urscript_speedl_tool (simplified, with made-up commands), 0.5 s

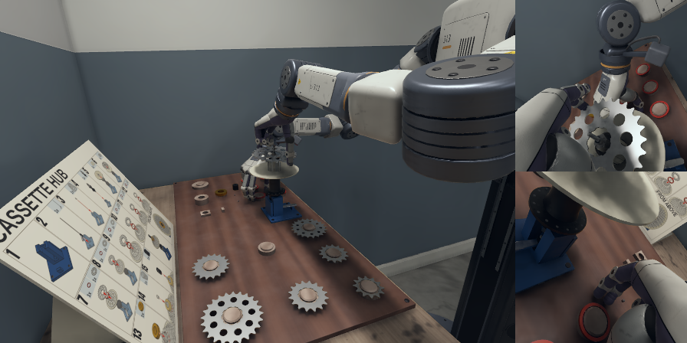R -13 361 786, -1 100 -1, -67 -1 -74, 54, tips 15 12 124, 24 81 125, 7 82 125, -10 40 66, -21 39 59. L 44 198 672, -2 99 10, 50 9 -86, 96, tips 15 5 124, 25 -134 107, 5 -120 122, -10 -40 66, -22 -39 59. Base. Camera 1210, -2 34 94, 100 5 0

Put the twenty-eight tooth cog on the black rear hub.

right: speedl(in_tool([0.000, 0.000, 0.000, 0.00, 0.00, 0.00]), a=5)
right: rq_move(111)
right: set_thumb([0.000, 0.000, 0.000])
right: set_index([0.000, 0.000, 0.000])
right: set_middle([0.000, 0.000, 0.000])
right: set_ring([0.000, 0.000, 0.000])
right: set_little([0.000, 0.000, 0.000])
left: speedl(in_tool([0.001, -0.001, 0.023, 0.01, 0.01, -0.06]), a=5)
left: rq_move(0)
left: set_thumb([0.000, 0.000, 0.000])
left: set_index([0.000, 0.000, 0.000])
left: set_middle([0.000, 0.000, 0.000])
left: set_ring([0.000, 0.000, 0.000])
left: set_little([0.000, 0.000, 0.000])
set_base([0.000, 0.000, 0.000])
